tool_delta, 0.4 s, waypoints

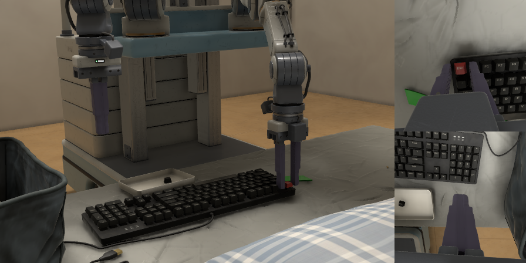R -188 215 906, 0 100 0, -88 0 -48, 0. L 186 370 1005, 1 100 -1, -88 1 -48, 27. Camera 405, -1 24 97, 100 3 0

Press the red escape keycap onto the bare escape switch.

R500500500500500500501 L500500484500500500501
